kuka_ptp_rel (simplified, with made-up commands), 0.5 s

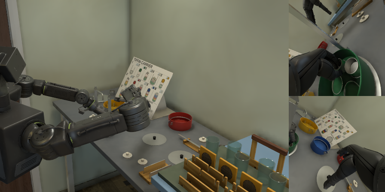R joints 118 51 -120 100 71 -42 49, 624 -220 159, 20 4 -98, 96 20 21, 81, tips 13 -10 103, 18 89 104, 3 90 105, -11 90 102, -24 88 86. L joints 93 23 -106 78 102 -29 -18, 614 -21 39, 17 -10 -98, -40 90 -16, 10, tips 12 -28 104, 19 -51 105, 5 -51 105, -8 -34 51, -18 -33 47. Torso joints 604. Base. Camera -535 -978 820, 78 49 -38, 54 -84 2

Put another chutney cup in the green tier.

R: PTP_REL {A1 -0.03, A2 -0.03, A3 -0.01, A4 -0.01, A5 -0.05, A6 0.01, A7 0.05}
L: PTP_REL {A1 10.53, A2 10.47, A3 -5.64, A4 20.57, A5 -8.98, A6 1.61, A7 16.61}
L: GRIP(11.9)
L: SET_thumb({thumb_x -0.2, thumb_y 0.9, thumb_z 1.0})
L: SET_index({index_x 1.0, index_y -1.6, index_z 0.0})
L: SET_ring({ring_x 0.1, ring_y -1.6, ring_z 2.1})
L: SET_little({little_x -0.2, little_y 0.5, little_z 1.0})
